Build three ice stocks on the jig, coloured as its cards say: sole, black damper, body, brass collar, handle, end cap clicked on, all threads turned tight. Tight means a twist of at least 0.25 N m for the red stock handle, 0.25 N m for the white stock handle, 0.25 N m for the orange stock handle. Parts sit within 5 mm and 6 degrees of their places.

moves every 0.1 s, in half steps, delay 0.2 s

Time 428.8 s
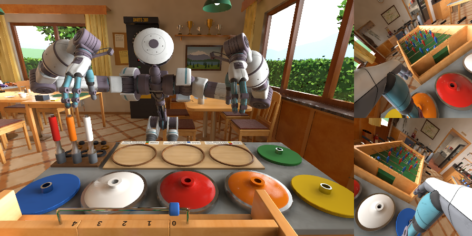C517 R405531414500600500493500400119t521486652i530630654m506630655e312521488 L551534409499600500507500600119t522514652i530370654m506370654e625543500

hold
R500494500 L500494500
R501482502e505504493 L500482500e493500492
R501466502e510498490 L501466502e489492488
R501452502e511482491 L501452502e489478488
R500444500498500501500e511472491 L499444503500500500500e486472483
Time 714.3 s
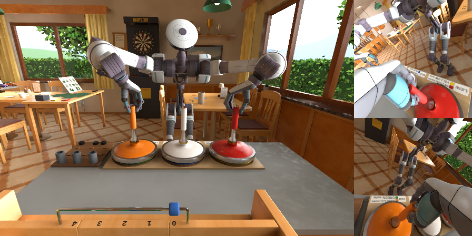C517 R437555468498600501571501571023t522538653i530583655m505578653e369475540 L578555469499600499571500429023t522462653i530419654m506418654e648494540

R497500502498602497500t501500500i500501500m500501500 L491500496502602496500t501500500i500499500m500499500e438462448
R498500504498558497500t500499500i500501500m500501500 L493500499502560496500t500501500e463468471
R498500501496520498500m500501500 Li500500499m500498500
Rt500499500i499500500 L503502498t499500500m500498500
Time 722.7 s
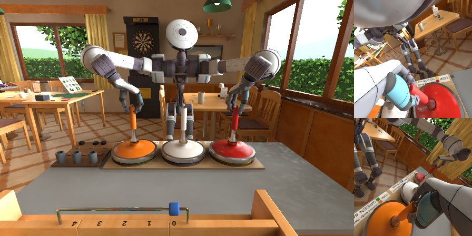C517 R437555468499600501600501502023t521537653i530584654m506577654e355481556 L577555469498600499519500402023t523464653i531418655m506422655e639489532

R500500504498556497500 L499500498502558495500t499501500m500499500e465452483
R499500503498524497500t501499500i500501500m500501500 Lm500499500
Rt501499500i500502500m500501500 Lt500501500i500499500m500498500
Rt500497500i500504500m500503499 Lt500505500i500496500m500495500
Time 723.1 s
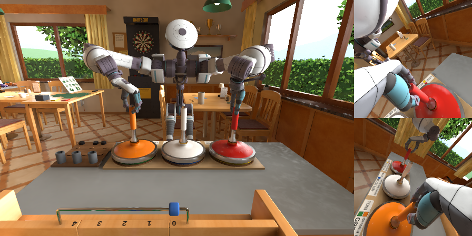C517 R437555469501600501592500461027t521536653i530586655m506580654e350479566 L577556469499600500477500403027t523466653i530416655m506421655e632481528

Lt499505500i500496500m500493500
Rt500497500i500501500m500504500 Lt499503500m500495500
Rt500497500i500498500m500504501 Li499501500
L501500502
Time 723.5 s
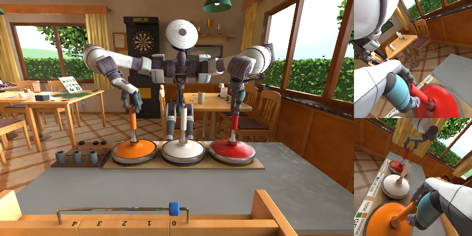C517 R437555469501600500592499461033t521533653i530589655m506583653e349479566 L577556468500600500477500403037t522470653i531412655m506414655e632481527

Rt500498500i500497500 L503500501
hold
Ri500499500
hold
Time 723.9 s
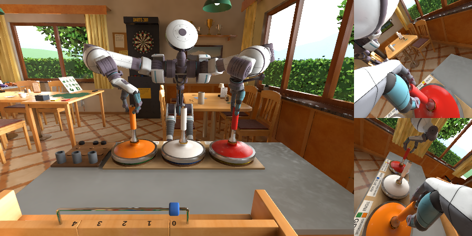C517 R437555469501600500592499461035t521530653i530586655m506586654e349479566 L577556469500600500477500403036t522470653i530414655m506413655e632481528

R500500500498484501500 L500500500500486500500
R502500499498452501500 L500500500498452501500e516502512
R503502498501422502500 L503502501498422501500
R506502494503402501500 L504502500500404500500e543508535
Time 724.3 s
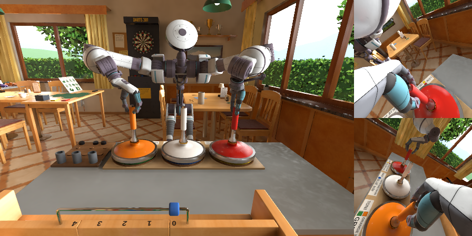C517 R436555469500600499597499474036t521530653i530586655m506586654e350480564 L577555469500600500491500400036t522470653i530414655m506413655e633481528

R507504496503390501500 L505504502500392500500e559512552
R505500497500384500500 L504500502499384503500e571506568
R506498499501382502500 L503498505499382503500
R505500502502382503500e586496408 L501502506499382503500e580508593
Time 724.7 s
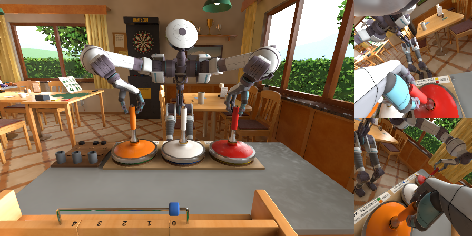C517 R437555468501600499589500546036t521530653i530586655m506586654e361482546 L577556468502600500560499420036t522470653i530414655m506413655e644483538

R506498499502382503500 L500498504497384502500e577502599
R504498500502386503500 L500498504497388502500e568494599
R504500502502392503500 L500498504498394504500
R504500502499402503500e549482465 L498498504498404504500e547492584
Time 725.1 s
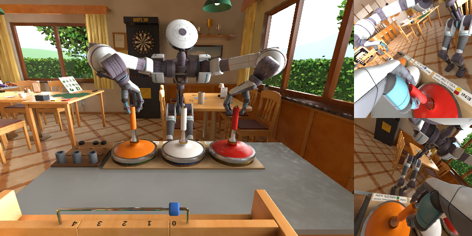C517 R438555468502600500527500596036t521530653i530586655m506586654e376481531 L578556469502600501599498488036t522470653i530414655m506413655e658483556

R503500501499414503500e544458477 L497498502497416502500
R500498500500424504500 L497498502497424502500
R501500502500430504500 L498500504497430502500
R501502502499432503500 L498500501497434502500e515496535
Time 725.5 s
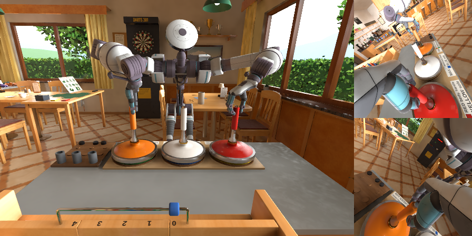C517 R438555468501600500466500594036t521530653i530586655m506586654e384476526 L577556470501600501588499548036t522470653i530414655m506413655e665480569

R501500502498436501500 L496500500497438499500e513510523
R499498503498438501500 L498502501499438498500e513526515
R499500503498438501500 L498502501499438498500e511534507
R500500500500434500500 L500500500497434499500e506536499
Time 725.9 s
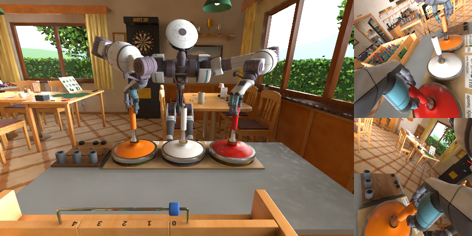C517 R439555469501600500427500569036t521530653i530586655m506586654e385474526 L577556470500600501558499581036t522470653i530414655m506413655e668481574

R501500502501430502500 L497498499497430499500e502538487
R499500503498428501500 L497498499497426499500
R499500503498420501500 L497500499499420498500
R497500502500412500500 L497500499498412497500
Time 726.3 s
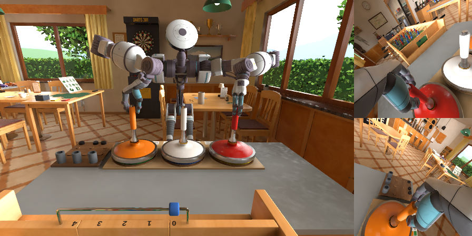C517 R439555469500600501404500527036t521530653i530587655m506586654e382471529 L577556470499600501514499599036t522470653i530414655m506413655e668488572

R497500502499404498500 L496498498498404497500e451472417
R497500502499396498500 L496498498500396496500
R495500503499390498500e417508584 L496498498500390496500e421464393
R494500501499386498500 L497500499500386496500
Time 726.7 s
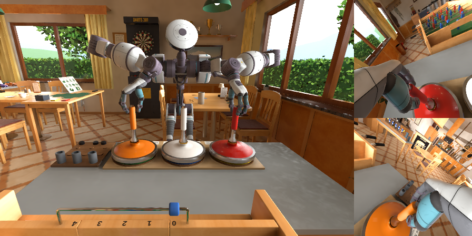C517 R438555469500600501408500461036t521530653i530587655m506586654e371471539 L577555469498600500450499586036t522470653i530414655m506413655e659484557

R496500500498386497500e409530607 L497500499502388495500e414474401
R496500500498392497500 L497500499502392496500e410456415
R496500500498400497500t500501500i500497500m500498500 L499498498502400496500t500498501i500503500m500503500e414438434
R496498500498410497500t500505500i500495500m500495500 L501496497502410496500t500495501i500506500m500506500e420436449
